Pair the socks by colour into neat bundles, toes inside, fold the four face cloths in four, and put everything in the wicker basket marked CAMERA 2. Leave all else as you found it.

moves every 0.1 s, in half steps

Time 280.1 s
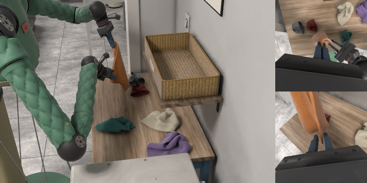C530 R460723665547569556581491442020e423715513 L462684684533594492476500403003e394674795

hold
R498498498500500500488
hold
R498498500500500500495
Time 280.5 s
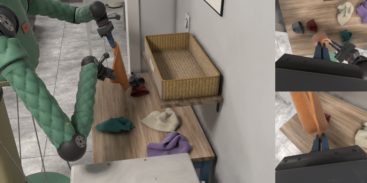C530 R460723665547569555581491442003e423715513 L462684684533594492476500403003e394674795

hold
hold
hold
hold
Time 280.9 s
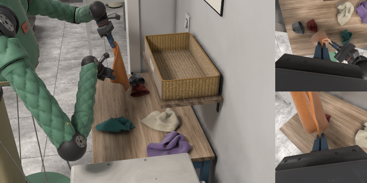C530 R460723666547569555581491442003e423715514 L462684684533594492476500403003e394674795

hold
hold
R498492498498498500500 L496498504500504500500
R496486498496494502500 L492498514500510500500
R494478500492490504500 L488500524502518502500
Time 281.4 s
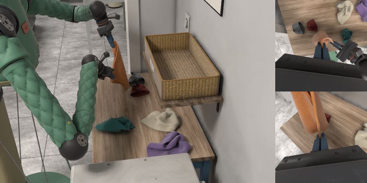C530 R459722666545570555583491445003e424714514 L462684686533594491471500404003e392672797

R492474500488486504500 L486502530502522502500
R492472502488486506500 L486502532502524502500
R492472502488486506500 L486502532504526502500
R492474504488486506500 L486504530504526502500
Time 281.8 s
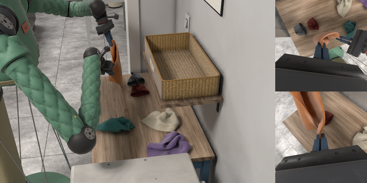C530 R458716666536577553588489454003e433709516 L459686694529595487454502411003e383665805

R492474504486486504500 L486504530504526502500
R492474504486484504500 L484504530502526502500
R490476506488486506500 L484504530502524504500
R492476506488486506500 L484506530504524504500
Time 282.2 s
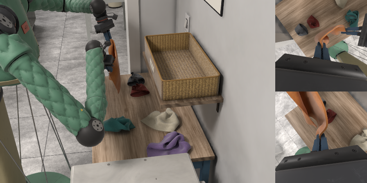C530 R456712668528583548593489465003e441704521 L456687701524596484439502421003e374658810

R492476506488486506500 L486506530504526502500
R490480506488486506500 L486506526502526502500
R490480508488484506500 L484506528502526502500
R490480508488484504500 L484506528504526502500
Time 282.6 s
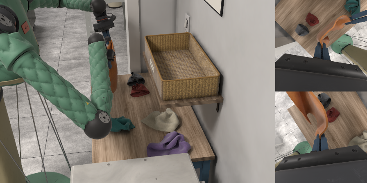C530 R455708670520588543597490476003e448699526 L453689707519596482425503434003e367651814

R490480510486486504500 L484506528504526502500
R490482510486486506500 L486508526504524502500
R490482512488486506500 L484510528502524502500
R488482514488486506500 L484510526502526504500
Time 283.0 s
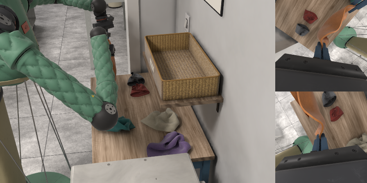C530 R453704673513592536599492487003e455694533 L451692714514597481414502449003e360645817

R488484514488486506500 L484508526504526504500
R490484514488484504500 L484510524504524502500
R488484516488484504500 L484512524504526502500
R488484518488486506500 L484512524504526502500
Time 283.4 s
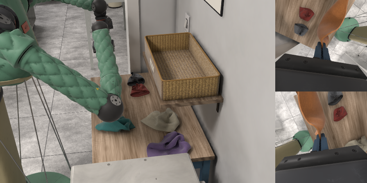C530 R451702677506596528600495498003e461690541 L448695719508598481406502467003e355640819

R488486518486486506500 L484512524502526502500
R488486520488486506500 L484512524502524502500
R488486520488486504500 L484512524504524502500
R490490516490488504500 L486510518504520502500
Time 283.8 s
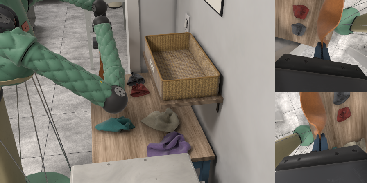C530 R449699681500598520600499509003e465686551 L445698725503598482401500484003e351636820

R492492510494492502500 L490506512502514502500
R494494504496496502500 L494502504
R496496498 L496498498500504500500
hold
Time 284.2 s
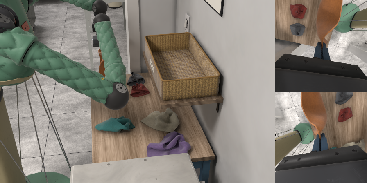C530 R449699683498599517599500511003e466684555 L444699726502598482401500489003e350635820

L498498498
L498498498
hold
hold
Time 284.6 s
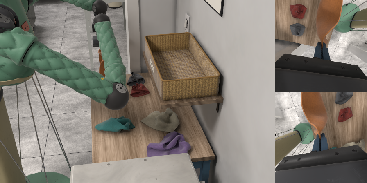C530 R449699683498599517599500511003e466685555 L444699726502598482401500489003e350635821

hold
hold
L498496496
hold
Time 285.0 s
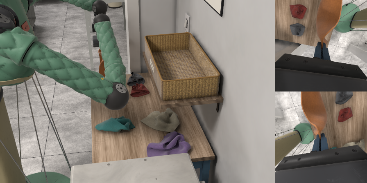C530 R449699683498599517599500511003e466685555 L444699726502598482401500489003e350635820

hold
hold
hold
hold
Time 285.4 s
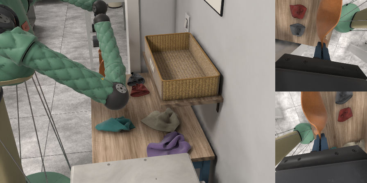C530 R449699683498599517599500511003e466685555 L444699726502598482401500489003e350635820

hold
hold
hold
hold
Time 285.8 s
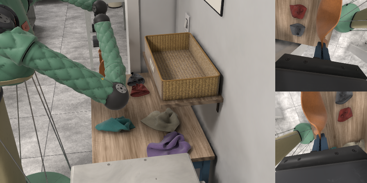C530 R449699683498599517599500511003e466685555 L444699726502598482401500489003e350635820

hold
hold
hold
hold
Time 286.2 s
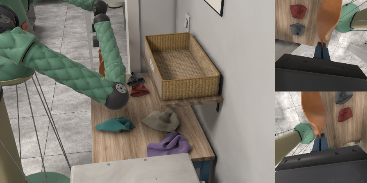C530 R449699683498599517599500511003e466685555 L444699726502598482401500489003e350635820

hold
hold
hold
hold
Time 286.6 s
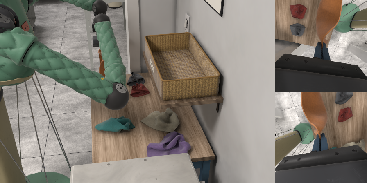C530 R449699683498599517599500511003e466685555 L444699726502598482401500489003e350635820

hold
hold
hold
hold
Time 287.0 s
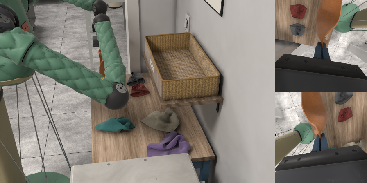C530 R449699683498599517599500511003e466685555 L444699726502598482401500489003e350635820

hold
hold
hold
R490502494e508488498 L490500498502500500500
R482506490e514476492 L482506500
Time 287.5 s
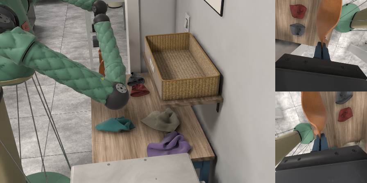C530 R448699682498599517599500511003e467684555 L443699726502598483401500489003e350635821

R474510486498500500500e516472492 L472510502502500500500
R468512486e508486496 L466514504502500500500
R464516486498498500500 L462516506504500500500
R466516484496498500500 L462514504
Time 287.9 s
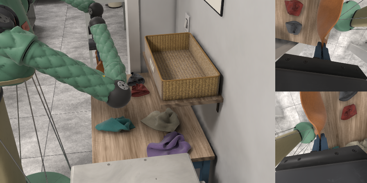C530 R442703680498599516599500511003e469681552 L437703727502599484401500489003e346631821

R472512486 L470512504502500500500
R478510490498500500500 L478508502502500500500
R488504494 L488504500
hold
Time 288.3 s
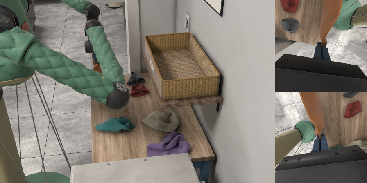C530 R438705678498599514599500511003e468683552 L432705728502599486401500489003e343628822

hold
L498496498
hold
hold
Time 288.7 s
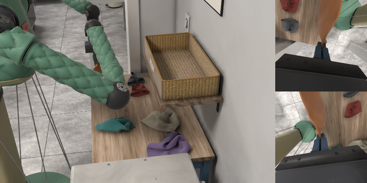C530 R438705678498599514599500511003e468683552 L432705728502599486401500489003e343628822

hold
hold
hold
hold
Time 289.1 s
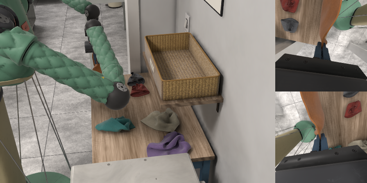C530 R438705678498599514599500511003e468683552 L432705728502599486401500489003e343628822

hold
hold
hold
hold
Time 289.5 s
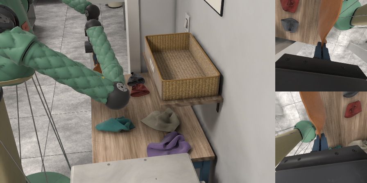C530 R438705678498599514599500511003e468683552 L432705728502599486401500489003e343628822

hold
hold
hold
hold
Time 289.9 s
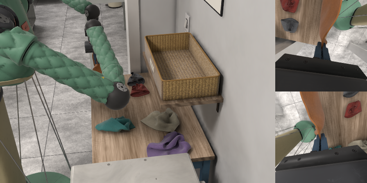C530 R438705678498599514599500511003e468683552 L432705728502599486401500489003e343628822

hold
hold
hold
hold
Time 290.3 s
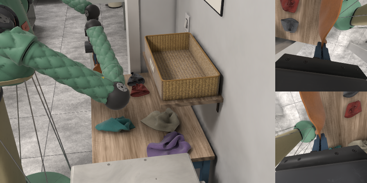C530 R438705678498599514599500511003e468683552 L432705728502599486401500489003e343628822

hold
hold
hold
hold
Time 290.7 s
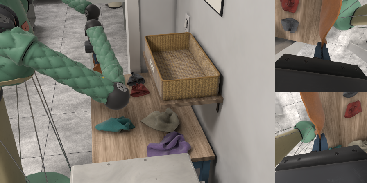C530 R438705678498599514599500511003e468683552 L432705728502599486401500489003e343628822

hold
hold
hold
hold
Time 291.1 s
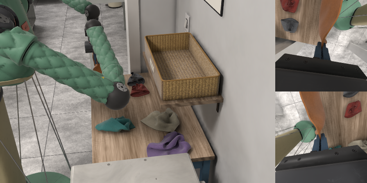C530 R438705678498599514599500511003e468683552 L432705728502599486401500489003e343628822

hold
hold
hold
hold
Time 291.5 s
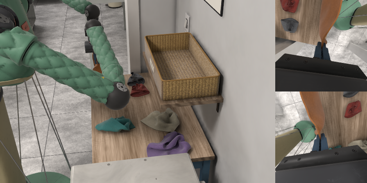C530 R438705678498599514599500511003e468683552 L432705728502599486401500489003e343628822

hold
hold
hold
hold
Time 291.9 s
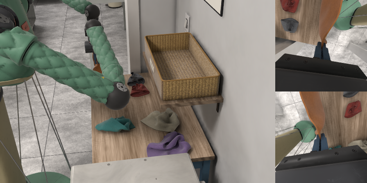C530 R438705678498599514599500511003e468683552 L432705728502599486401500489003e343628822

hold
hold
hold
hold
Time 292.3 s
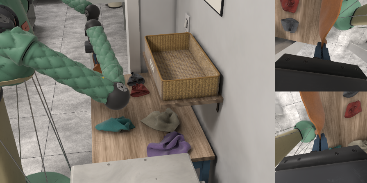C530 R438705678498599514599500511003e468683552 L432705728502599486401500489003e343628822

hold
hold
hold
hold
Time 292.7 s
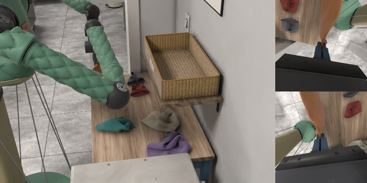C530 R438705678498599514599500511003e468683552 L432705728502599486401500489003e343628822

hold
hold
hold
hold
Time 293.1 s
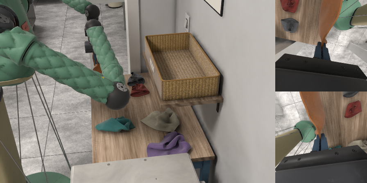C530 R438705678498599514599500511003e468683552 L432705728502599486401500489003e343628822

hold
hold
hold
hold
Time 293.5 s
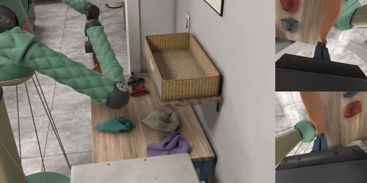C530 R438705678498599514599500511003e468683552 L432705728502599486401500489003e343628822

hold
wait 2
R498498498 L498498498
R496506496 L496506498502502500500
R494518494498500500500 L494516500504502500500
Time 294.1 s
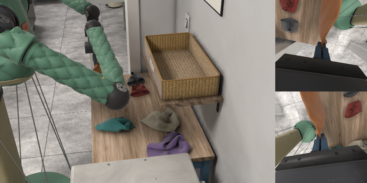C530 R437706678498599514599500511003e467683552 L432707728501599486401500489003e343628822

R494530492496500500500 L494528502504500500500
R498536492494500498500 L496536502506500500500
R502540494 L500540500
R510540498 L506540500
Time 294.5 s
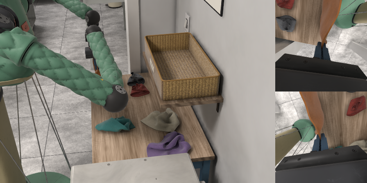C530 R438715677499599510599500511003e466685551 L432715729501599489401500489003e344632821

R516538498 L516538500
R522536500 L524534500
R526534502500500502500 L526532500
R526532502 L526532502500500502500
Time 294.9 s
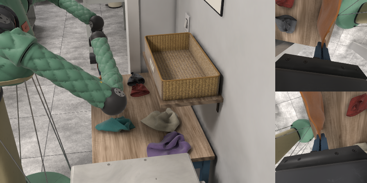C530 R443723677498599510599501511003e464687549 L437723730501599489401500489003e347639820

R528528502500500502500 L528530502e528534490
R528528500500498502500 L528530502500500502500
R530528500500498504500 L532528500500500502500
R532528502 L530526500500500504500
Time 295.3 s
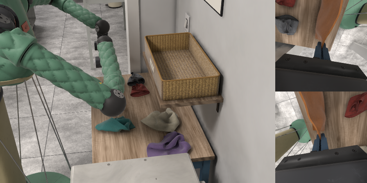C530 R450730678496599510599503512003e463688548 L444730730499599489401497489003e352646818

R534526502500500504500 L532524502500500504500
R534526502 L534526502
R532524502502500502500 L534526502500500502500
R532524500500500502500 L534524502502500504500
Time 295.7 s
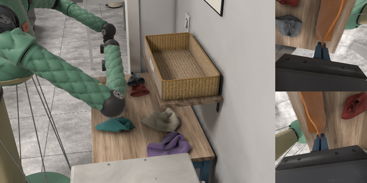C530 R457736679494599510599505511003e463689548 L452736731496599488401495489003e357653815

R534524500500500504500 L532522502
R534522502 L532522500500500502500
R534522502500500502500 L534522502500500502500
R532520502500500502500 L534520502500500502500
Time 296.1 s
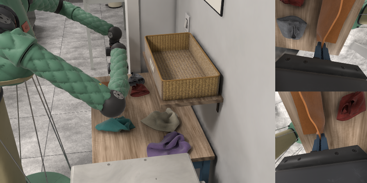C530 R465742680491599509599508511003e463689548 L459742732494599489401492489003e363660812

R528516502 L528516502500500502500
R520510500500500502500 L520510500
R508504498
R500500498 L502498498
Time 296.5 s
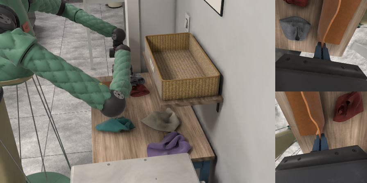C530 R469744680490599509599509511003e463689549 L463744733493599489401492489003e366663810

L498496498
hold
hold
hold
hold
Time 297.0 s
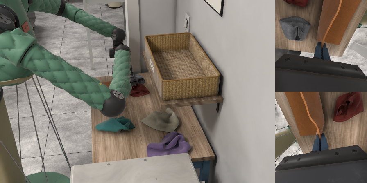C530 R469744680490599509599509511003e463689549 L463744733493599489401492489003e366663810

R490496496500502496500 L494496498502502496500
R482496492500502490500 L488496496502504492500
R472498488498502484500 L480498496504504486500
R466500488498504480500 L474500498506504482500
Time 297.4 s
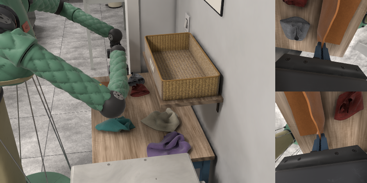C530 R465744679499600508600500509003e462690548 L461744732500600491400500491003e363661812

R462502488498506480500 L470504496506504480500
R462504488498504480500 L470504496506504478500
R464506490496504478500 L470506496506504478500
R464508492498504476500 L470506498504504478500
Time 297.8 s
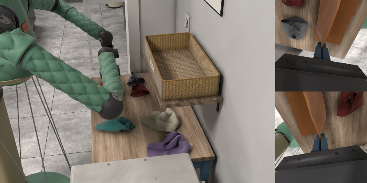C530 R457746677515599506599485506003e461691547 L454746732515599495401515494003e356657814

R462512496500502478500e498506514 L466512496502502478500
R460516496500500478500 L462516496502502476500
R462518496500500476500 L460520496502500476500
R462522496502500476500 L462520498502500478500
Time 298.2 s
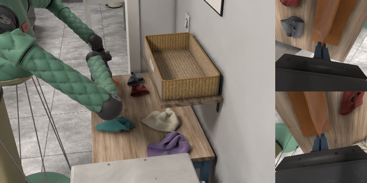C530 R449750676531595507595468505003e459694549 L447750732532595496405532495003e347653817

R468524498502500478500 L466522496502500480500
R472526496500500480500 L470524496502500480500
R476526496500500482500 L474526496500500480500
R476526498502500482500 L476526496500500482500
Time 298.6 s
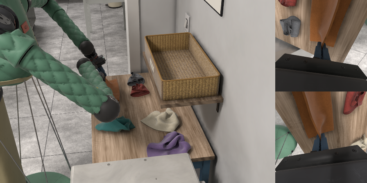C530 R444756676544589507589455505003e457698552 L441756731545589497411545495003e341651817

R480526498502500484500 L480526496500500484500
R482526496500500484500 L482524496502500484500
R486522498500500488500 L486522498502500488500
R488520498500500492500 L488520498500500492500
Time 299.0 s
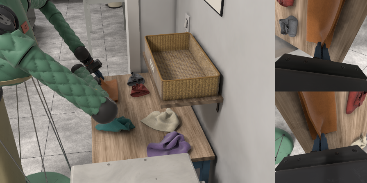C530 R440761676553585508585447505003e454701554 L438762731553585497415553496003e338654816

R492520498500500492500e496506510 L492518498500500492500
R494518496502500492500e498504510 L492518498500500492500
R496512498502500494500 L494512498500500494500
R496508498500500496500 L496508498
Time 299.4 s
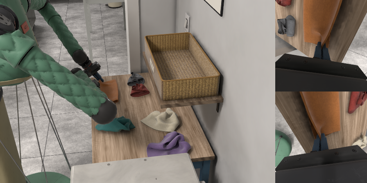C530 R440765676557582508582443504003e453702555 L437765731557582497418557496003e336656816

R496502498 L498502498502500498500
R498500498
hold
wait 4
L500498500
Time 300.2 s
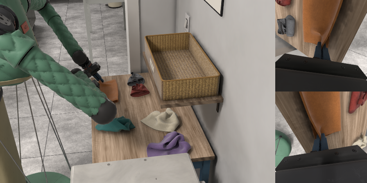C530 R439766676557582508582443504003e453703555 L437766731557582498418557496003e336657815

hold
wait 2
R498496498500500500510 L498498498500500500510
R496494498 L498496498
R494492498 L494492498
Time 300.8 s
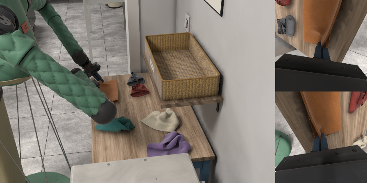C530 R439765676557582508582443504005e453703555 L437766731557582498418557496011e336656815

R488492498500500498509 L488490498500500500504
R478490498 L478490498
R468486498 L468488498
R466484496 L464484496
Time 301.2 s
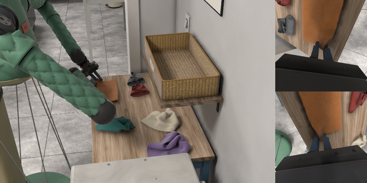C530 R435764676557582508582442504014e452704556 L433764731557582497418557496015e335653816

R468480496500500500511 L466480496500500500510
R474466496e504496512 L474466496
R480452498502500502506e510490512 L480452498500500500506
R488452498502504504500 L488450498498500502500
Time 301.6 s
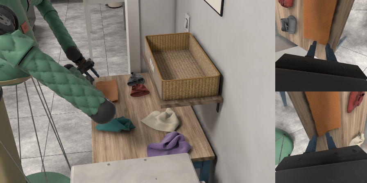C530 R430757676557582508582443504031e452704557 L427758731557582497418557496031e333646818

R494460498502508508500 L494456500498500504500
R498472498504514516500 L498464502496502508500
R502480498506518520504 L502472508494502512503
R504484496506520522500 L504474512490500512500
